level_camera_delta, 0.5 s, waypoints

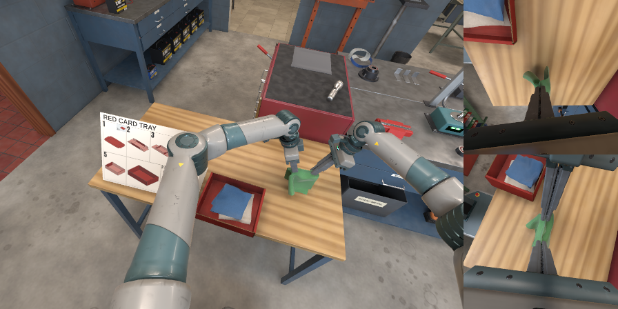R 402 706 501, -32 95 3, 7 -1 100, 3. L 319 707 510, 39 92 -4, 8 1 100, 2. Base. Camera 1650, 6 78 62, 100 -8 0

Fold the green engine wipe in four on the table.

R499502499500518500497 L501502512501518500498 B500500500
